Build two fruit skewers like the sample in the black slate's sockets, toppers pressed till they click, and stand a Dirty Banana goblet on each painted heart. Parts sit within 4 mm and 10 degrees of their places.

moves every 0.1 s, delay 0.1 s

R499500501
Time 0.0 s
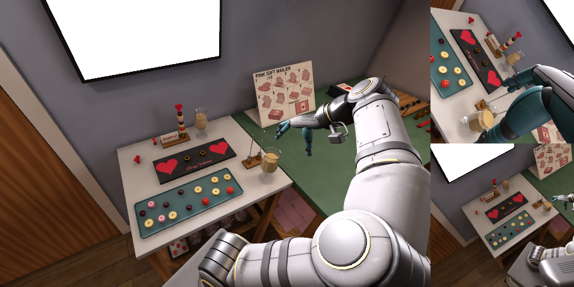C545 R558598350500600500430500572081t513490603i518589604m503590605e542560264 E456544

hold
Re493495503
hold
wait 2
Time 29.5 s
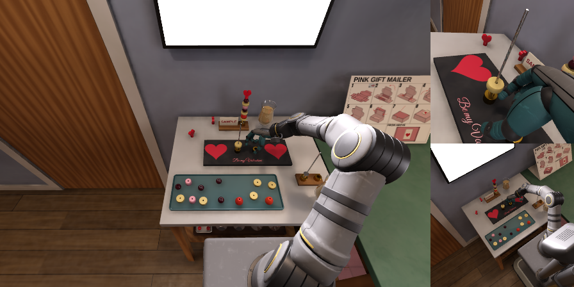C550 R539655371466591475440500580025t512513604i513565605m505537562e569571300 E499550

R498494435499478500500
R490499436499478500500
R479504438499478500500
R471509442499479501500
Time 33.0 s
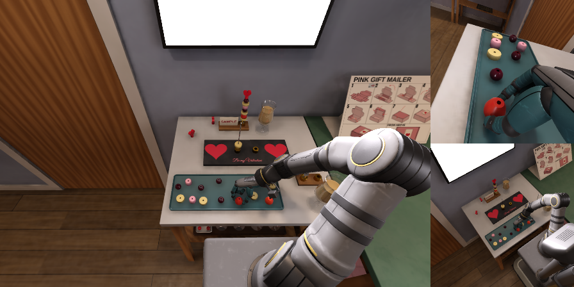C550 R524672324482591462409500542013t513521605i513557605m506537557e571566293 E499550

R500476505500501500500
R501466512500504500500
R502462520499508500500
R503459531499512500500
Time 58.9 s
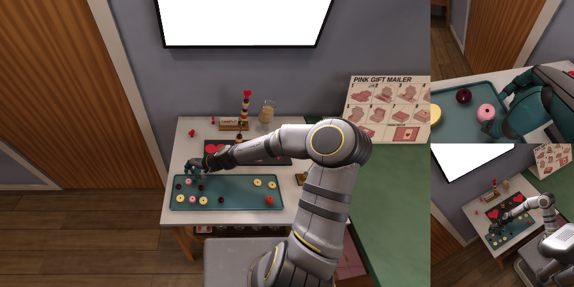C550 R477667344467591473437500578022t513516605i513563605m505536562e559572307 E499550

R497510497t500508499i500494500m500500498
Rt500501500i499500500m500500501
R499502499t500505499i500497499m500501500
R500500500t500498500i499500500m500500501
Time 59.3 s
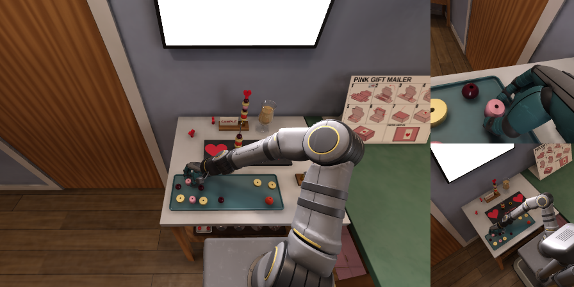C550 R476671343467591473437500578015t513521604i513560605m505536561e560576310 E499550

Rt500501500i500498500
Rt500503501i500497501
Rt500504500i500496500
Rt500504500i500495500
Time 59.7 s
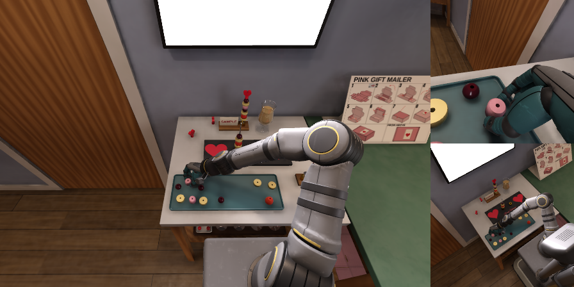C550 R476671343467591473437500578014t513521604i513559605m505536562e560577310 E499550

Rt500501500i500498500
Rt500505499i501495499
Rt500507498i501493498m500500497
hold
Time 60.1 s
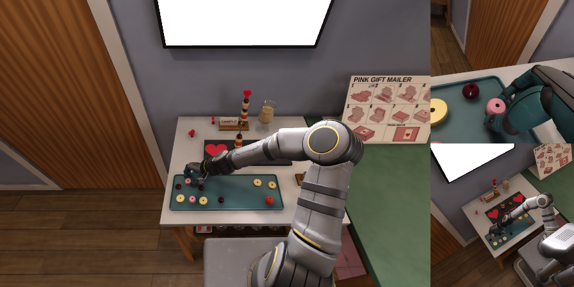C550 R476671343467591473437500578011t513523605i513557606m505536562e560577310 E499550

Rt500508498i500493498
Rm500500497
hold
Rm500500497
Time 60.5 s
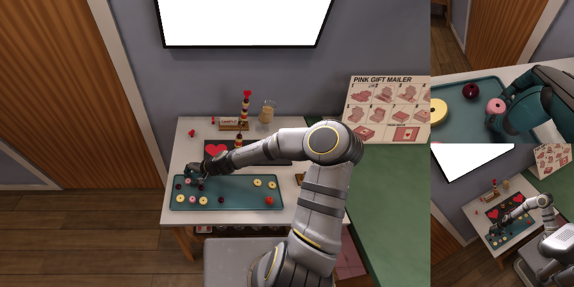C550 R476671343467591473437500578010t513524604i513556605m505536559e560577310 E499550

R501498500
R502487502
R505475504500501500500i501493499m500501498
R513463510500505500500
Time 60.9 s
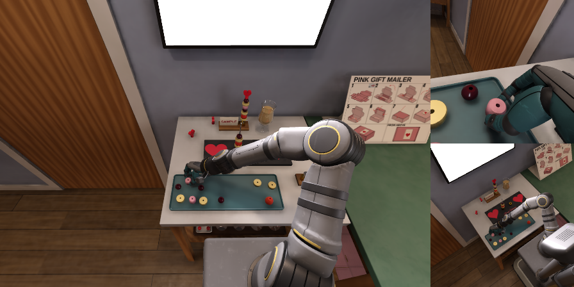C550 R476670343467591473437500578010t513524604i512556605m505536556e560575309 E499550

R522458516500508500500
R532456522500511500500
R537455526500512500500
R541455529500513500500
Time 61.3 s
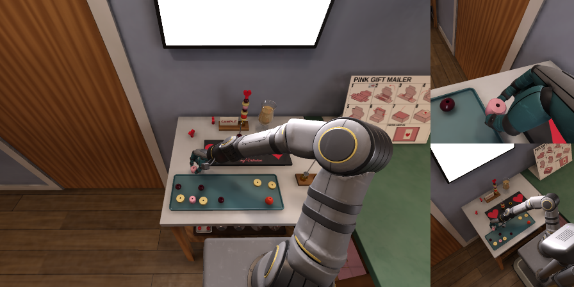C550 R484655349465591477445500584010t512524604i512556606m505537554e557563298 E499550

R542455531499514500500
R543457531499515500500
R543458532500515500500
R545461533500515500500
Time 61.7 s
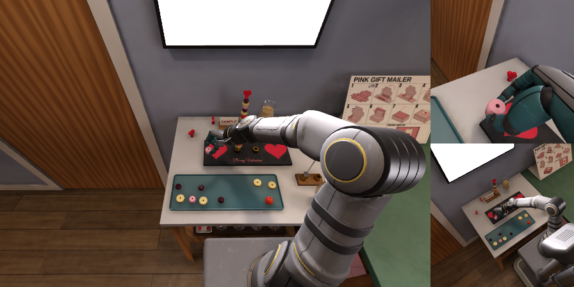C549 R498640360461591483461501592010t512524604i512556606m505537554e553555286 E499550

R546463534500513500500
R548466535500512500500
R548469535500512500500
R544475532500512500500
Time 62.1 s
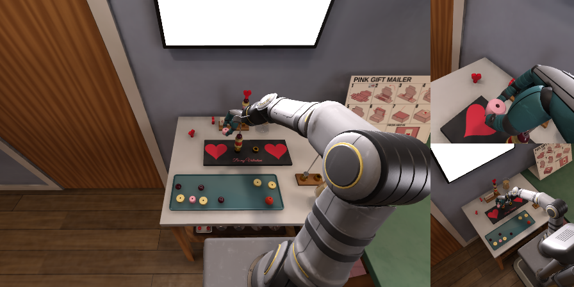C549 R514627372459591489475500597010t512524604i512556606m505537554e551553282 E499550

R538482528500511500500
R526495519
R515505511
R506508505
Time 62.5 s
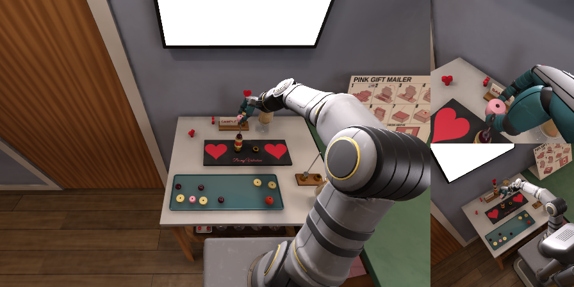C550 R525622381458590494486501599010t512524604i512556606m505537554e553554284 E499550

hold
hold
R500500500500501500500
hold
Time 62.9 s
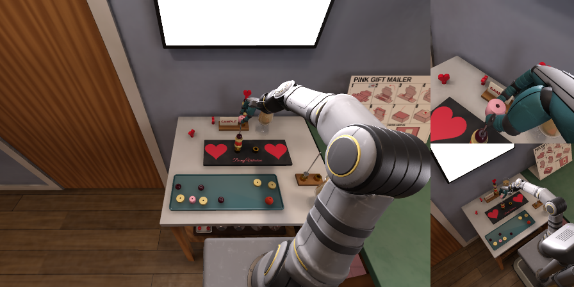C550 R526623382458591494487500599010t512524604i512556606m505537554e554555286 E499550

hold
R500501500
R500502499501500500500
R500505499
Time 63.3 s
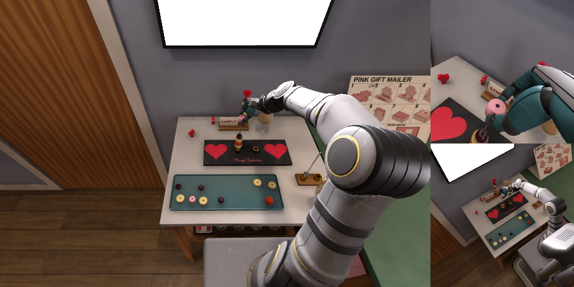C550 R526623382458591494488501599010t512524604i512556606m505537554e554555286 E499550

R501506500
R500508500
R500510500
R500513500
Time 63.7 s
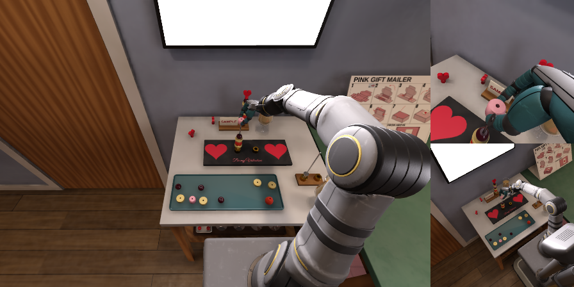C550 R526626382458591495488500599010t512524604i512556606m505537554e554555286 E499550

R501517501
R501525500
R501532500
R500532500
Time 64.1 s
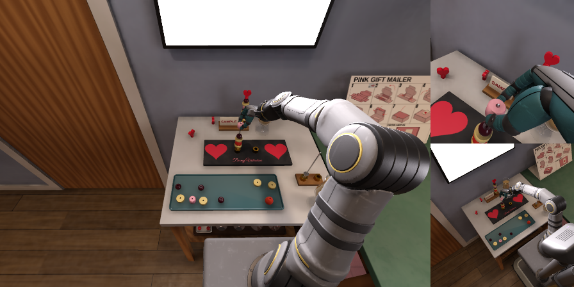C550 R526633382458591495487500599010t512524604i512556606m505537554e556557288 E499550

R500525500t501505499i501495499
R500515500t500502500i500498500
R500508500t500499500i500501500
Rt500499500i500501500
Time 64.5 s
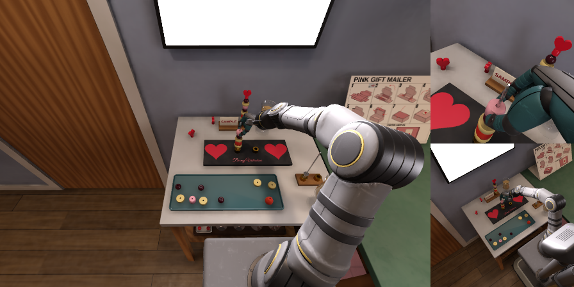C550 R526641382458591495488500599011t512524605i512557606m505537554e559560292 E499550

Rt500498500i500502500
Rt500497500i500503500
R501500500t500495500i500505500m500500501
Rt500495500i500504500m500499504
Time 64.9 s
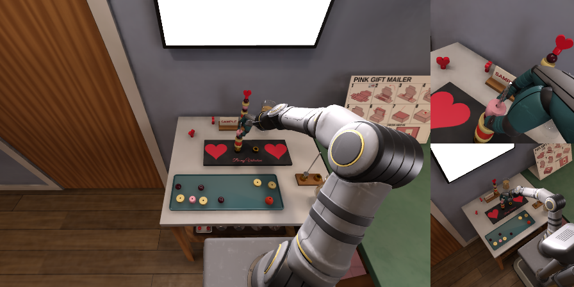C550 R526642382458591495488500599013t512522605i512559606m505537554e560560292 E499550

Ri500502500m500499506
Rm500499506
R502500501t500498500m500500504
R513499500500499500500t500495500i500504500
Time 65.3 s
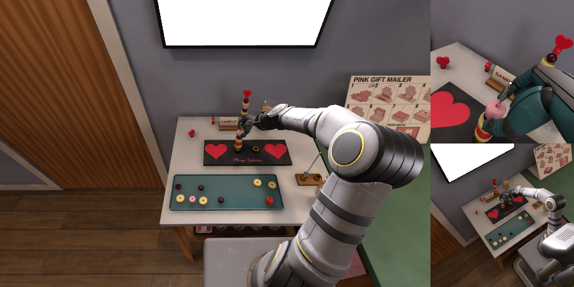C550 R526642382458591495488500599019t512518605i512562606m505536560e560560292 E499550

R527500498500498499500m500501501
R541505488500494498500m500500501
R547511476500490496500m500500501
R543518461500486495500
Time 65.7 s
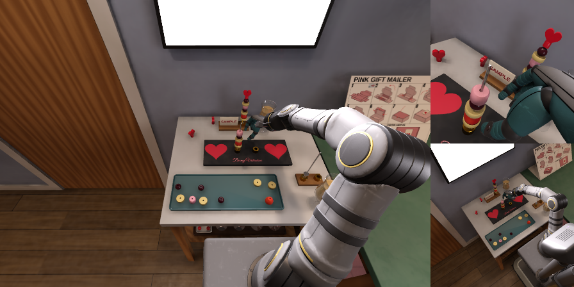C550 R536643380460591493483500599026t512513605i512566606m505537562e563560291 E499550

R533522450501484494500
R519525442501483494500
R508525438502483494500
R502526442502484495500
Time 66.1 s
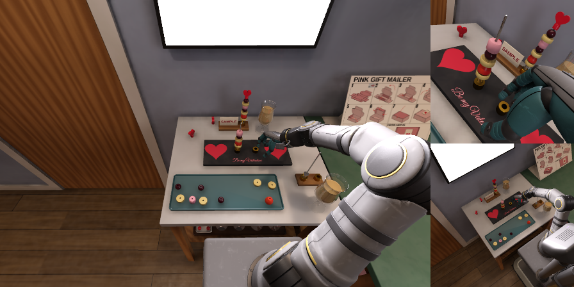C550 R547650363468594488466500594026t512513605i512566606m505536562e569560284 E499550

R499527449501486496500
R496527464500491497500
R495525478500495498500
R496517490
